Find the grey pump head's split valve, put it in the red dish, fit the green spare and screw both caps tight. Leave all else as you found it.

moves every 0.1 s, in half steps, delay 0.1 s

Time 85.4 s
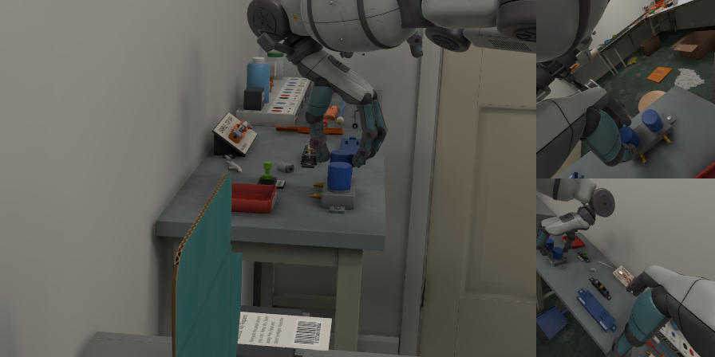C515 R560556693500600500402500482119t521486652i530630654m506630655e616551797 L535588608500600500402500522038t521472653i534413655m509413654e595519553

Lt500495500i500507500m500505500
Lt500495500i500507500
Lt500499500m500505500
Li499503499m500501500
L500500500500496500500t501491498i499506498m500503499
L498500501500486500500t502482496i498510497m500506497
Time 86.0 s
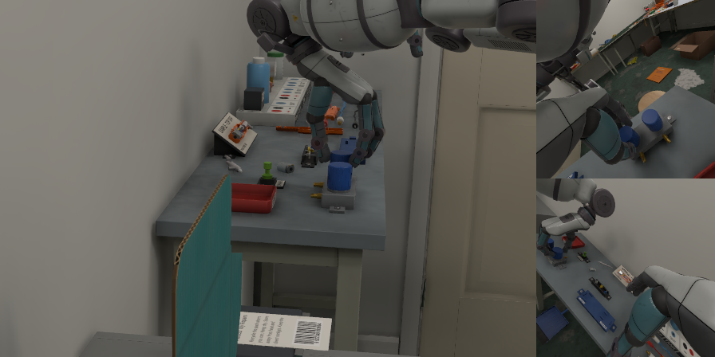C515 R560556693500600500402500482119t521486652i530630654m506630655e616551797 L535588608500600500402500522031t521469654i534419655m509417655e595519553

L498500501500470500500t502477494i498512497m499509497
L500500500501450502500m499509497e508504476
L500500500501432502500i498513496
Re499500498 L500500500500416500500m500509497e523502447
Re501498502 L499500498502404499500t502482495i498512497m500507497e534496431
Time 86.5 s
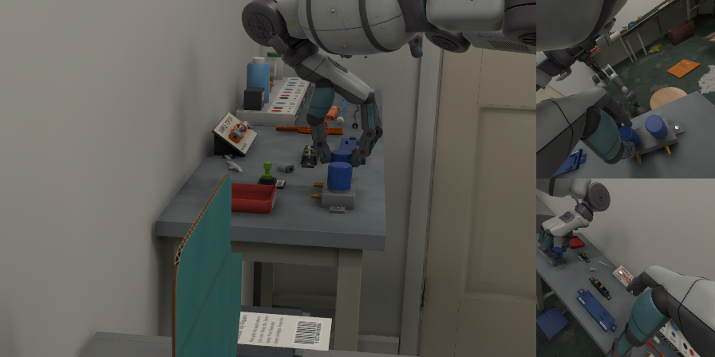C515 R560556693500600500402500482119t521486652i530630654m506630655e615552797 L534589608500600499402500479027t521467653i534419655m508418654e597520545

L501500497503398501500t502484496i498510497m500506498
L502500499501396502500t502482495i498511497m500507497e557510400
L500500500501396502500t503480494i498512496m500508497
L500500500504396502500t503478494i498513497m500509497
L502500499502396503500e577468416
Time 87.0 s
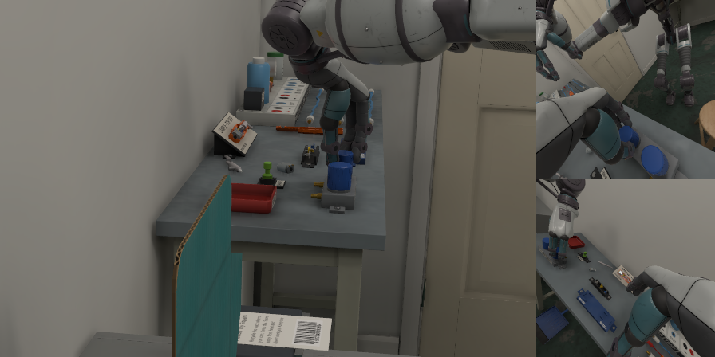C515 R559556693500600500402500482119t521486652i530630654m506630655e615552797 L534588608501600498459499409028t521467653i534419655m509419654e611520523

L502500499502398503500e574448434
L502500499501404502500e566430458
L502502499501412502500
L502502499499420503500e548396508
L502502499499430503500
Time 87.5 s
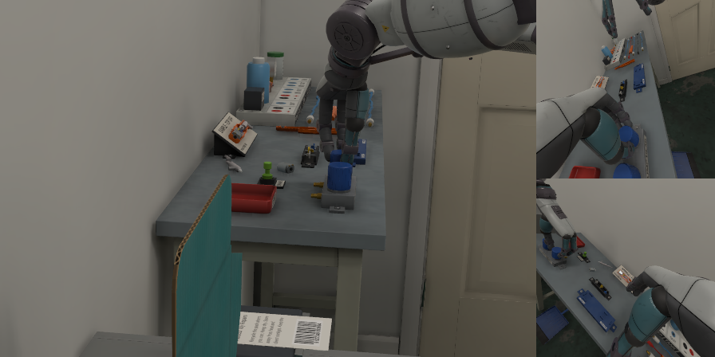C515 R560556693500600500402500482119t521486652i530630654m506630655e615551797 L534588608501600500544499410027t520467653i534420655m509419654e627500515

L503502501499434503500e526360576
L501502497497440502500e521362593
L502502496497452502500e513414565
L502502496497462502500e506468525
L501502497498466501500e501490509
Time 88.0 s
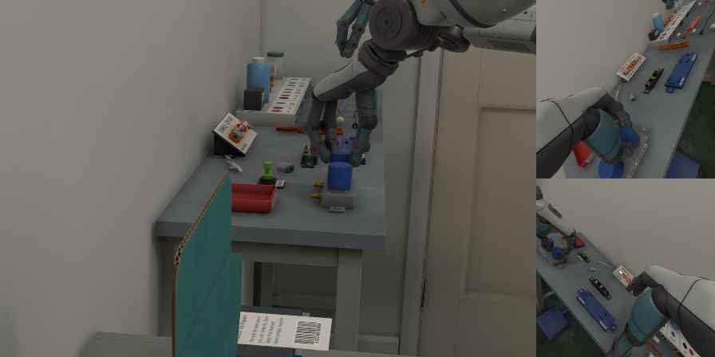C515 R560556693500600500402500482119t521486652i530630654m506630655e615551797 L535588608500600501583500444027t520467653i534420655m509418654e631477528

L501504497497466499500e499492510
L501502497496466500500e498496508
L502504499496460500500e493508500
L501504497498446501500t505478494i498513496e484528489
L501502497498434501500e473546484
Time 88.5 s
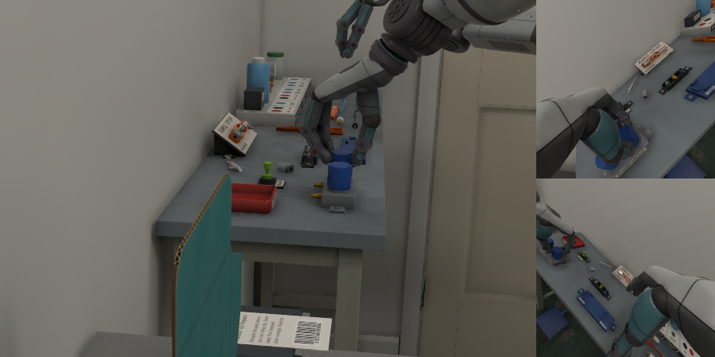C515 R560556693500600500402500482119t521486652i530630654m506630655e615551797 L535588608500600500597500476027t520467653i534420655m509418654e630478528

L499502498497424499500e458564489
L500502500497416499500e442578499
L501502502497412499500e433586509
L500502500497420499500e434586518
L500502500497436499500e447558529
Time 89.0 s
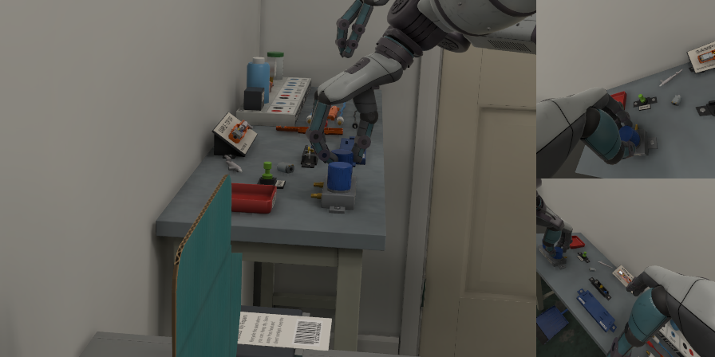C515 R560556693500600500402500482119t521486652i530630654m506630655e615551797 L535588608500600501588499547027t522467653i535420655m509419654e616498528

L500502500497466499500
hold
L500502500497498499500
Lt503482496i498511497m500506498
Lt502485496i498509497m500504498
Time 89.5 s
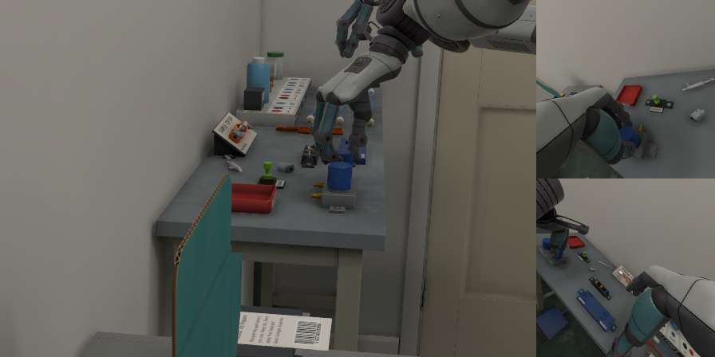C515 R560556693500600500402500482119t521486652i530630654m506630655e615552797 L535588608499600500576500565027t522467653i535420655m509419654e613501531

Lt502490498i498506498m500503499
Lt500497500i500501500m500501500
Lt501500500i500500501m500501500
Lt500501500i500499500m500499500
L500502500500506500500
L500500500500520500500i500499500m500499500
L500500500500536500500t500503500i500496500m500496500
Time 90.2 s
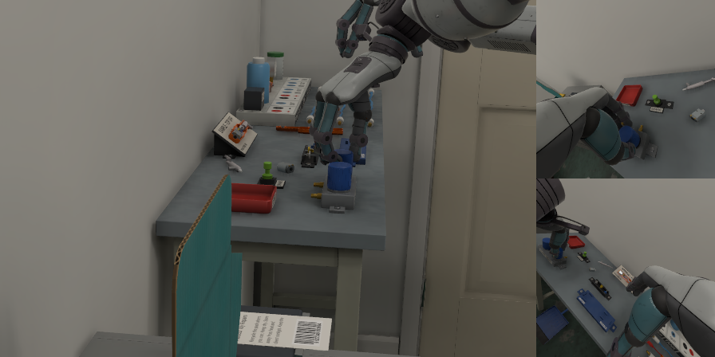C515 R559556693500600500402500482119t521486652i530630654m506630655e615552797 L535588608500600500578500563032t521470654i535418655m509417654e614501529

L502498499500556500500t500504500i500493500m500494500
L501498497502572499500i499495499e543520437
L501498497502584499500t500501500i499498499m500498500
L499496498502588499500t500499499e551522435
L501498497503584501500t500498500m500501500e544510453
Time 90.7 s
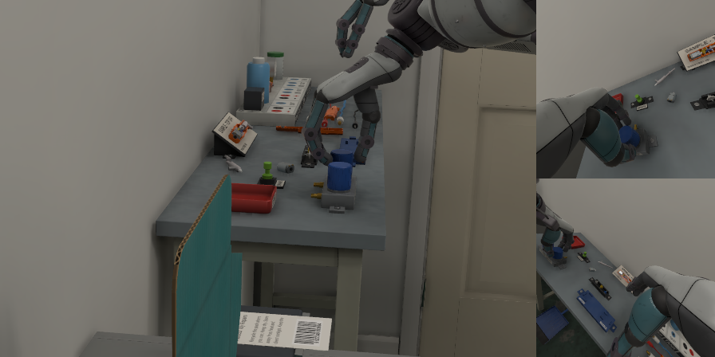C515 R560556693500600500402500482119t521486652i530630654m506630655e615551797 L535588608501600499600500508041t521473653i534412655m509412654e624506514

L500494500503576501500
L500496500503570501500
L497498499504566500500e513532475
L497498499503564498500e503546479
L498498501502562499500e494586475
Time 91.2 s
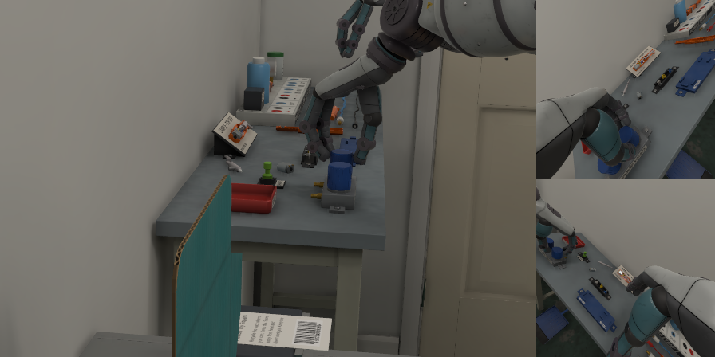C515 R560556693500600500402500482119t521486652i530630654m506630655e615551797 L535587608500600499583500445038t521471653i534413654m509413654e629513507

L499500498502564499500
L499502498502568499500
L500498500502570499500
L500500500501576497500
L498500501501584497500e451550538
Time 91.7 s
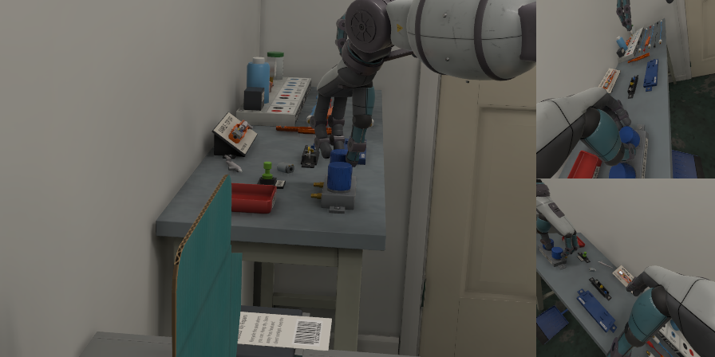C515 R560556693500600500402500482119t521486652i530630654m506630655e615551797 L535587607499600499537500407038t521471653i534413654m509413654e623532507

L497500502501590497500
L497500502501598497500e432528572
L499498503501602497500
L499498503499604498500e428504593
L499504503496604498500e433488597
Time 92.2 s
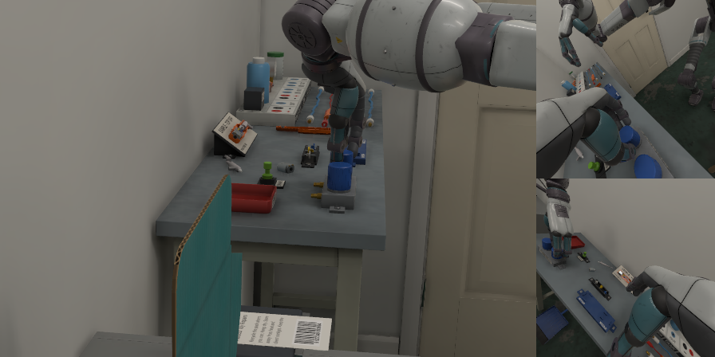C515 R560556693500600500402500482119t521486652i530630654m506630655e615551797 L535587607499600501453501412038t521471653i534413654m509413654e607540525

L499500503496604498500e439480598
L499502503496604498500e448476594
L499502503497604499500e460438589
L501502502497598499500e473408581
Re500502500 L501498502496582500500e487402570
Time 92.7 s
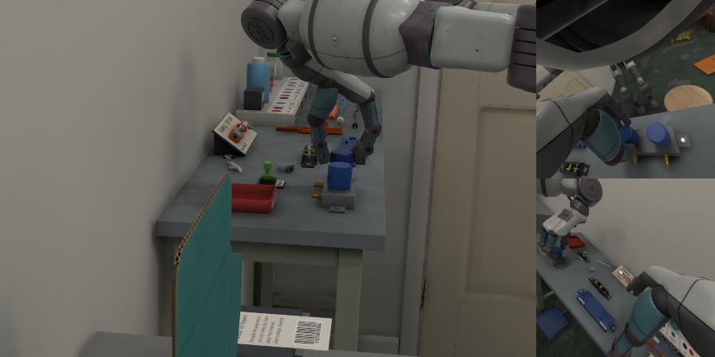C515 R559556693500600500402501482119t521486652i530630654m506630655e615551797 L534588608500600502401500486038t521471653i534413654m509413654e595528546

L500498500496558500500e493426552
L501498497497530499500
hold
hold
hold
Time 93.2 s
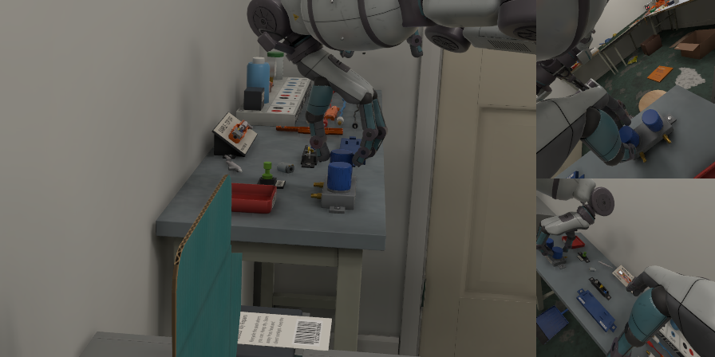C515 R560556693500600500402500482119t521486652i530630654m506630655e615552797 L535588607500600501402500521038t521471653i534413654m509413654e595519553

Lt500497500i500503500m500503500
L499500503t500495500i500504500m500505500
Lt500495500i500504500
L500500500t500499500i500505500m500505500
Li500505500m499500500
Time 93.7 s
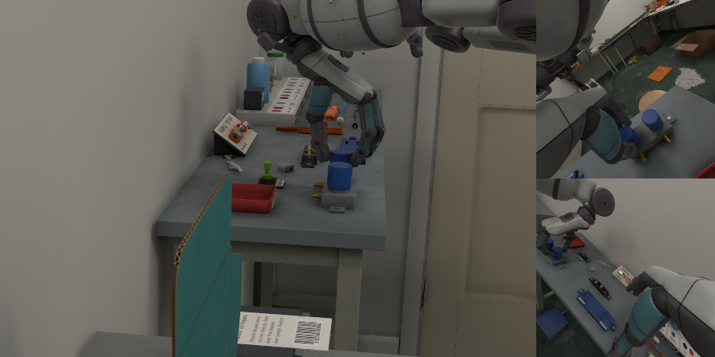C515 R560556693500600500402500482119t521486652i530630654m506630655e615551797 L534588608500600500402500521031t522468654i534416655m509416654e595519553

Lt500495499i500501500m500502500
Lt501485497i499504499m500505498
L498500501500498500500t501479495i499506498m500508497
L500500500500486500500t501484496i499506498m500506497e500494500
L500500500500470500500t501484496i499508498m499508498
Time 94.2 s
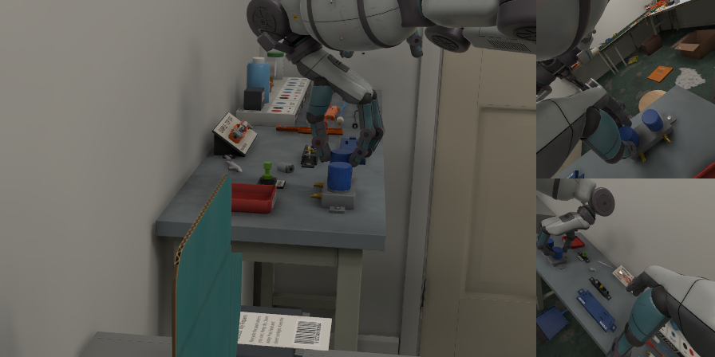C515 R559556693500600500402500482119t521486652i530630654m506630655e615551797 L534588608500600500402500520028t522466653i534417655m509417654e595518553

L502500499500450500500t501484496
L502500499500432500500t502483496m499509497e513508464
L502500499500416500500t502481495i499509498m500509497
L500500500501404502500t502478494i499510497m500510496e533500429
L502500499503398501500
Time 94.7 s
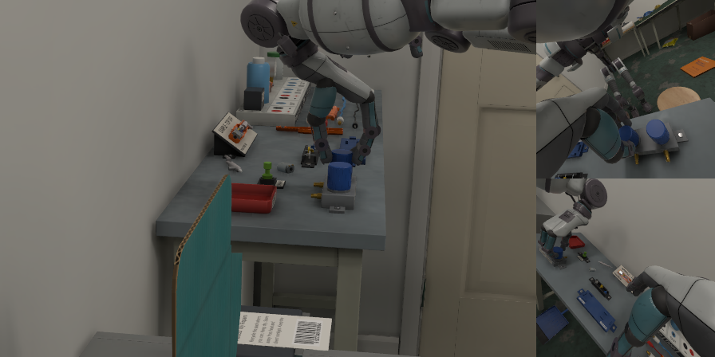C515 R559556693500600500402500482119t521486652i530630654m506630655e615551797 L534588608500600499407499462028t521466653i534418655m509418654e599519542

L502500499503398501500e553510405
L500500500503398501500
L500500500503396501500e570486409
L503500501501396502500
L503500501502398503500e576448433
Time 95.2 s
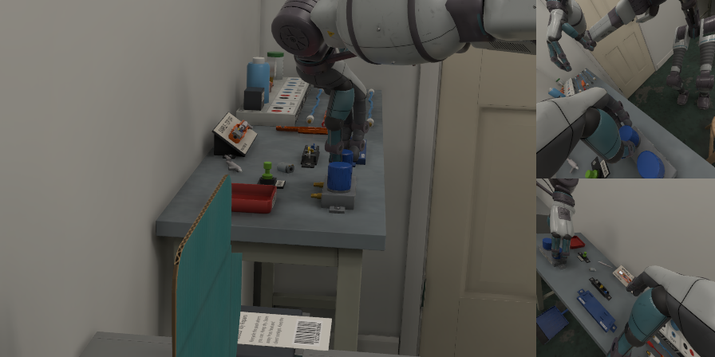C515 R559555693500600500402500482119t521486652i530630654m506630655e615551797 L534588607501600499476499403027t521466653i534418654m509418654e615516520

L502500499502404503500
L500502500502410503500e559412481
L500502500501418502500t503478494
L501502502499426503500e536372546
L501504502499430503500
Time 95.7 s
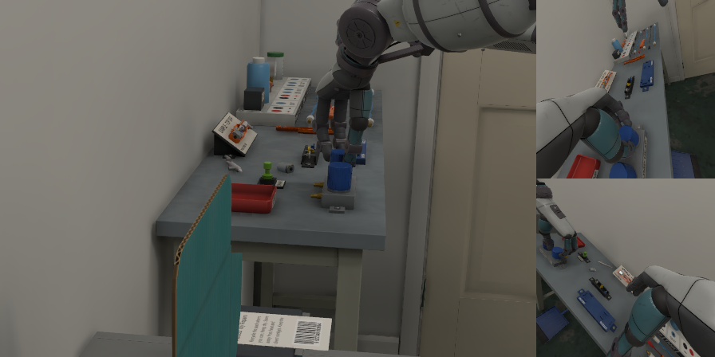C515 R560555693500600500402500482119t521486652i530630654m506630655e615551797 L535588608501600500555499416027t521466653i534419654m509418654e628492519

L502502499499440503500e520380584
L501502497498454501500e513438546
L501502497498464501500e506482513
L501502497498466501500e502494503
L499502498498466501500e499496506
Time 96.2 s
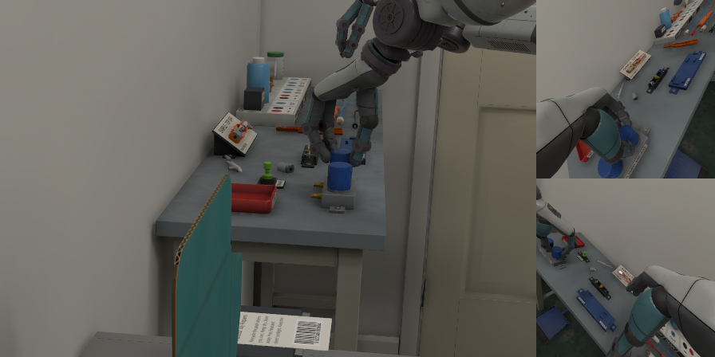C515 R559556693500600500402500482119t521486652i530630654m506630655e615552797 L535588608500600500586500449027t521466653i534418654m509418654e631476529

L499500498498466501500e498494508
L499500498498458501500e494506502
L499500498498446501500e485526491
L500500500500438500500e476542484
L498498501498430501500e464554487
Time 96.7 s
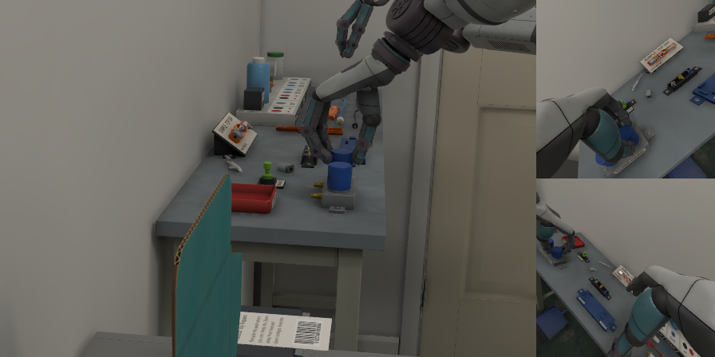C515 R560556693500600500402500482119t521486652i530630654m506630655e615552797 L535588608500600500599500487027t522466653i534418654m509418654e629481527

L498498501498416501500e446574496
L498498501498412501500e436584507
L498498501498420501500t503478494e436584515
L499498503497440499500e446568520
L500500500497468499500
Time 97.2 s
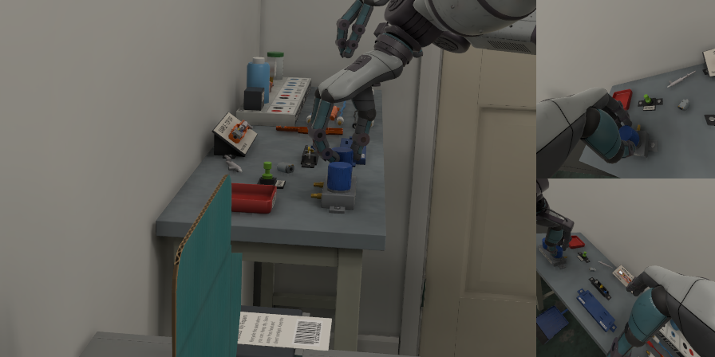C515 R559556693500600500402500482119t521486652i530630654m506630655e615552797 L535587608500600501583500556027t522466653i534418654m509418654e615501528

hold
L500500500
hold
L500494500
L500478500
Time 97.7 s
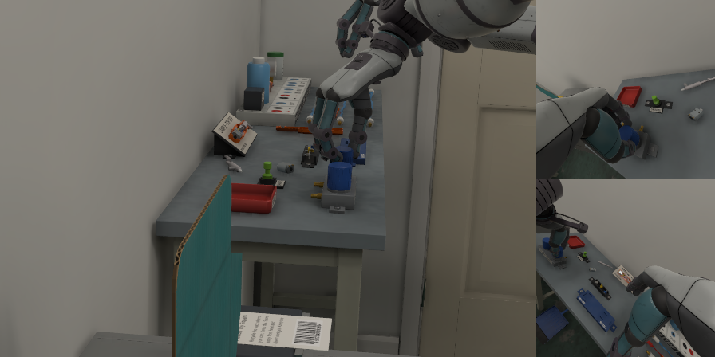C515 R560556693500600500402500482119t521486652i530630654m506630655e615552797 L535587608500600500578500563027t523466653i534418654m509418654e614501529

L499462503
L500452512
L498454527
L495468555e479480546
L490486577500498500500e467484564
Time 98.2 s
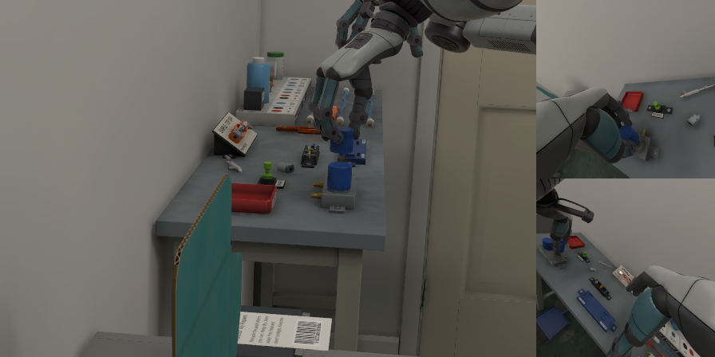C515 R560556693500600500402500482119t521486652i530630654m506630655e615552797 L534576611500600500578500562027t523466653i534418654m509418654e613497533

L491500584e461492570
L493512575e463504561
L495528560e467512552
L496544543e472518539
L497560525e476528525
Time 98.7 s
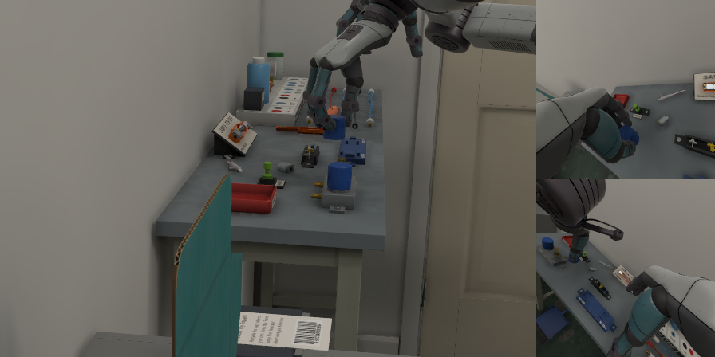C515 R560556693500600500402500482119t521486652i530630654m506630655e615551797 L532579630500600500577500563027t523466653i534418654m509418654e604498549

L498570511e478536514
L499564503500498500500e483534506
L500550500e488526503
L502534499e493518500
L502522499e496510500
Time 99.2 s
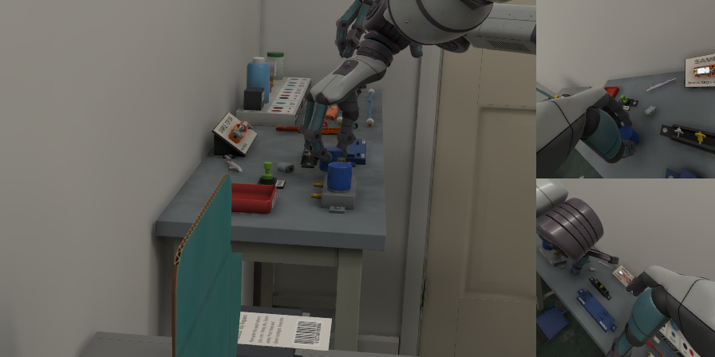C515 R559556693500600500402500482119t521486652i530630654m506630655e615552797 L532595633500600500577500564027t523466653i534418654m509418654e600505551

Le499504498
L500504500
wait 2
Lt501486497i499506499m500506499
Lt500498500i500501500m500501500
Lt500501500i500499500m500499500
hold
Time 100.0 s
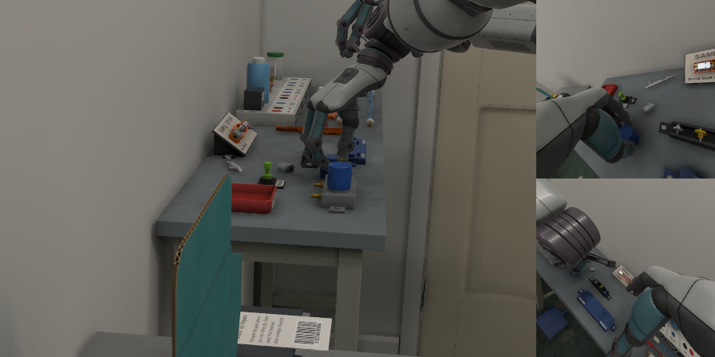C515 R560556693500600500402500482119t521486652i530630654m506630655e615552797 L532596633500600500577500564029t523467654i535417655m509418655e599506551

L500502500t500501500i500499500m500499500
L500498500i500499500m500499500
L500480500t500503500i500496500m500496500
L500460500500502500500
L500440500500514500500i500498500m500498500e520470483
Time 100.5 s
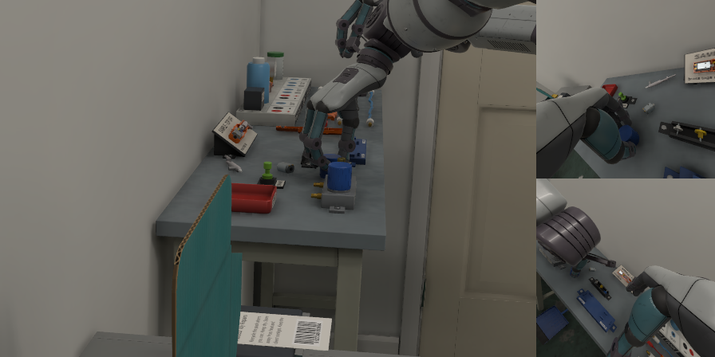C515 R559556693500600500402500482119t521486652i530630654m506630655e615552797 L532594633500600500577500564035t523470654i535414654m509414654e600504550

L501434497500528500500e528466470
L503434486500538500500t499500499i499501500e539468449
L503444472502542499500e545478433
L504458455502546499500
L506474442502548499500
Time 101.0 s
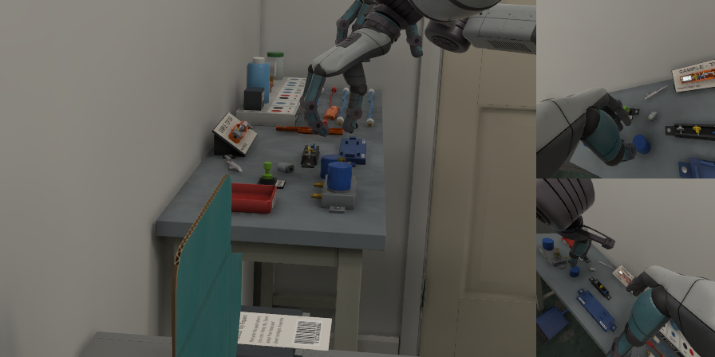C515 R560556693500600500402500482119t521486652i530630654m506630655e615552797 L533578629500600499592500538037t522471653i534414654m509413654e610498536

L510488425502554499500
L510496415502556499500e575536386
L510500425503544501500e567528411
L506500446503528501500
L503502472502516499500
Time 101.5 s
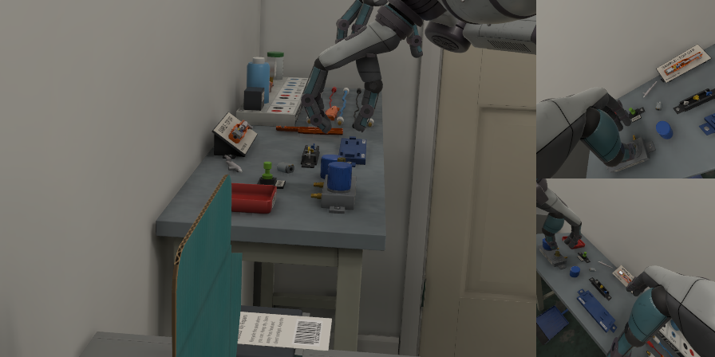C515 R560555692500600500402500482119t521486652i530630654m506630655e615551797 L535575610499600500600501496037t522471653i534414654m509413654e626505513

L500502488
hold
L499502498500500500500
hold
hold
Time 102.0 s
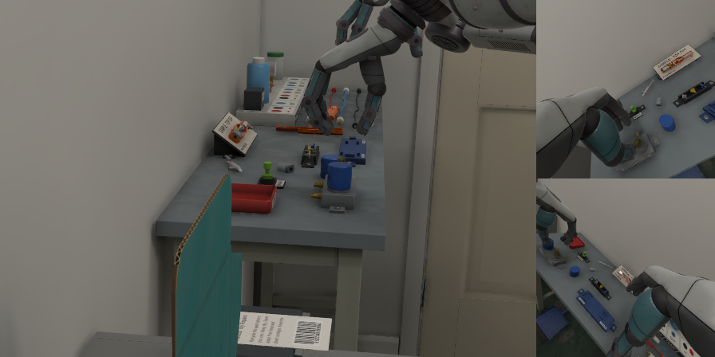C515 R560556693500600500402500482119t521486652i530630654m506630655e615551797 L535576608500600500600500490037t522471653i534414654m509413654e628506511

hold
L500500500
L500502500
L502514499
L502530499
L500546500
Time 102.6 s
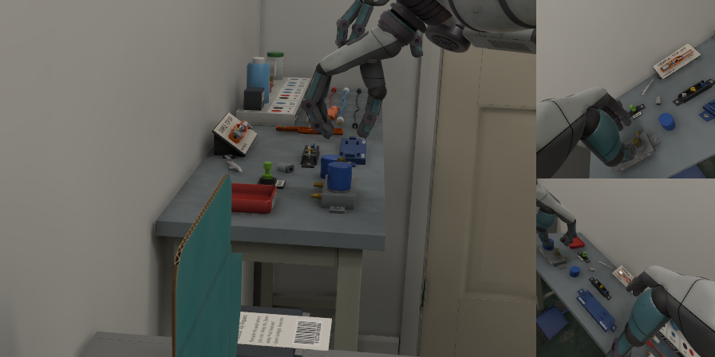C515 R560556693500600500402500482119t521486652i530630654m506630655e615551797 L536579608500600500600500491037t522471653i534414654m509413654e627508510

L500552500e489520502
L500546500e493516500
L500530500e494512502
L500518500
L501510502
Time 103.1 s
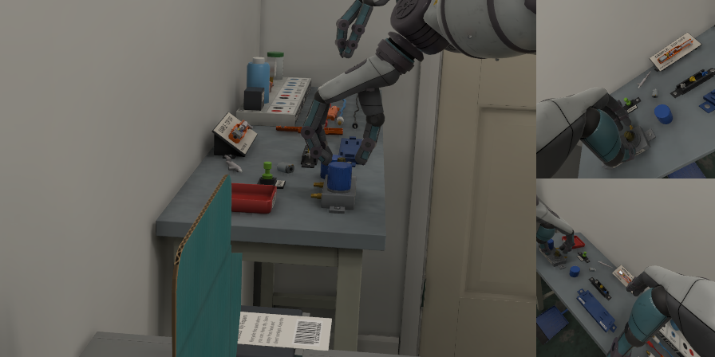C515 R560556693500600500402500482119t521486652i530630654m506630655e615552797 L535589608500600500600500491037t522471653i534414654m509413654e625512510

L500506500
L500504500
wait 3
Lt500498500i500503500m500503500
Lt500496500i500504500m500505500
Li500504500
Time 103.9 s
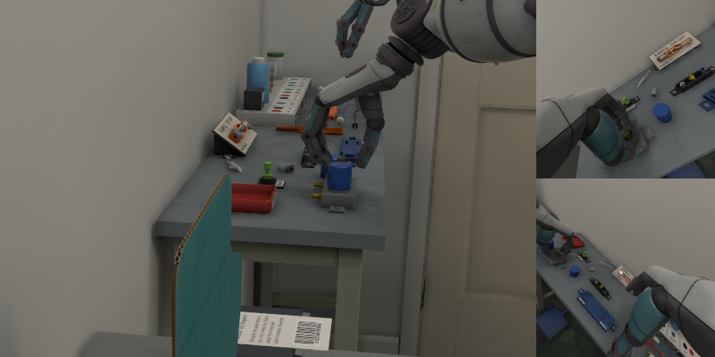C515 R560556693500600500402500482119t521486652i530630654m506630655e615552797 L535590608500600500600500491035t522470653i534415654m509415654e625512510

Lt500497500i500504500m500505500
Lt500497500i500504500m500505500
Li500504500m500505500
Lt499497500i500504500m500505500
Lt499497500i500504500m500505500
